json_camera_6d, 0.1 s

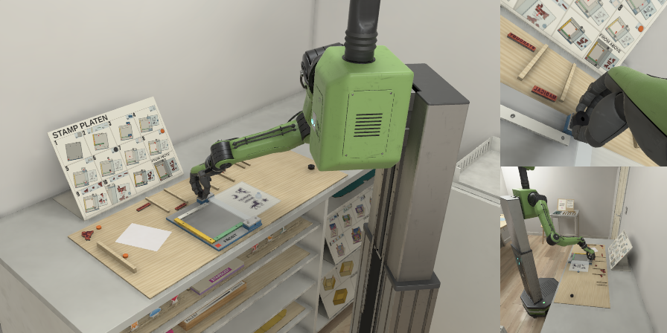R -159 88 1916, 1 83 55, -64 -42 64, 18, tips 16 31 124, 23 65 125, 6 64 125, -10 43 56. Base. Camera 1067, 2 -87 -49
{"arm": {"position": [-0.159, 0.088, 1.916], "rotation": [-0.769, 0.359, -0.529, -0.639, -0.421, 0.643], "gripper": 0.018, "thumb": [0.016, 0.031, 0.124], "index": [0.023, 0.065, 0.125], "middle": [0.006, 0.064, 0.125], "ring": [-0.010, 0.043, 0.056]}, "base": [0.000, 0.000, 0.000]}

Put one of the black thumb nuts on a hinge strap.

{"arm": {"position": [-0.159, 0.087, 1.917], "rotation": [-0.819, 0.314, -0.480, -0.573, -0.436, 0.694], "gripper": 0.003, "thumb": [0.017, 0.043, 0.121], "index": [0.022, 0.056, 0.122], "middle": [0.006, 0.058, 0.123], "ring": [-0.010, 0.043, 0.056]}, "base": [0.000, 0.000, 0.001]}
